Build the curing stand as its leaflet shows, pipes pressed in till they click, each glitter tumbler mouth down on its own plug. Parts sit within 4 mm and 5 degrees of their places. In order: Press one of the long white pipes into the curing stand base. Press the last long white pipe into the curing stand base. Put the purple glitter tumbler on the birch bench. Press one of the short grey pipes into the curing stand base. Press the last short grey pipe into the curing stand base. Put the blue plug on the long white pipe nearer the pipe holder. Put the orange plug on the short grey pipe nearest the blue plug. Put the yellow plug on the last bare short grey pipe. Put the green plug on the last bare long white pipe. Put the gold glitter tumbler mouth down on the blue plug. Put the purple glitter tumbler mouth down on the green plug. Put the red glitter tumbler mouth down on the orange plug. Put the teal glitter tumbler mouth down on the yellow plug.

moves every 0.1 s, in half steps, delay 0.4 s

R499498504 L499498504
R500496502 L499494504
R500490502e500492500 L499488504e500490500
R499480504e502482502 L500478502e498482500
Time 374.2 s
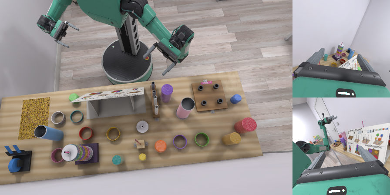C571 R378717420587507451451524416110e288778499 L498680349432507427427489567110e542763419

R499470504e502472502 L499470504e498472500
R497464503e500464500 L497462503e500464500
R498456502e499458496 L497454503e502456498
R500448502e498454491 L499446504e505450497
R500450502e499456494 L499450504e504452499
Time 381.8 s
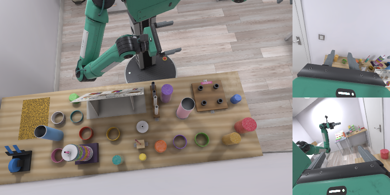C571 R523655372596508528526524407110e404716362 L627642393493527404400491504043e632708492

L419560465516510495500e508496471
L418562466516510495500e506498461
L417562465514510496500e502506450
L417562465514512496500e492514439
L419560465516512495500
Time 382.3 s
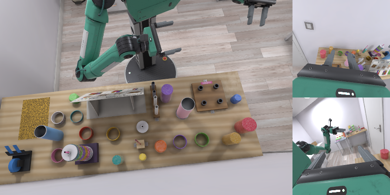C571 R523655372596508528526524407110e404716362 L604660382486541410401493512043e633708487

L419560465516510495500
L419560465514510496500
L419560465514510496500
L421560467515510493500
L421560467515510493500
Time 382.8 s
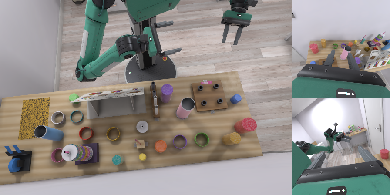C571 R523655372596508528526524407110e404716362 L584676372480553417402495520043e632711474

L421560467514510496500
L422560466513510494500
L422560466515510493500
L422560466515510493500
L422560466513510494500
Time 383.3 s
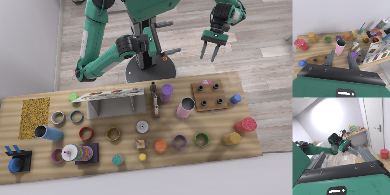C571 R523655372596507528526524407110e404716362 L562694362476565428404497529043e622718454

L422558466512510493500e442516452
L423558468512510493500e440512453
L422560469513510494500e442508452
L423560468513510494500e443504451
L424560465512512493500e442500452
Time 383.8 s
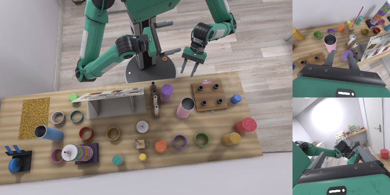C571 R523655371596507528526524407110e404716362 L538713350474577441408498538043e604724435

L424560465512512493500e438496454
L426556468512510493500e438494456
L430552471512508493500
L446542477508508495500
L465528486505506497500
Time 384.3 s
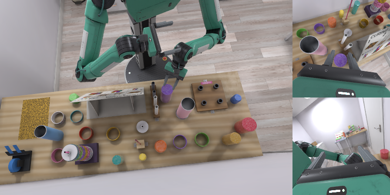C571 R522655371596507528526524407110e404716362 L516731340475585454412499548043e587725422

L485512495
L497500502500500500500
hold
hold
L501498502
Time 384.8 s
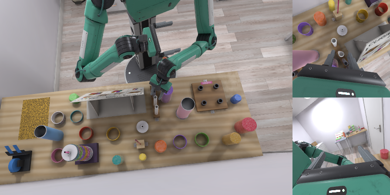C571 R522655371596507528526524407110e404716362 L500743333477590464416500554043e576724415

hold
hold
L502496503
hold
L502496503
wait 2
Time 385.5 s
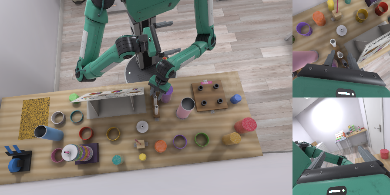C571 R522655371596507528526524407110e404716362 L500743333477590464416500554043e576724415

L500512500
L498528497
L496544498
L496556498
L500558500
L501548502
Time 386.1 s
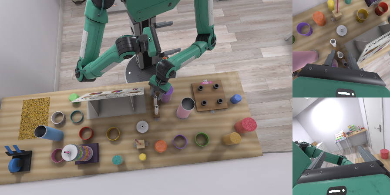C571 R522655371596507528526524407110e404716362 L500745332477590464416500554043e576724415

L502532503
L500518504
L499508503
L501500502
hold
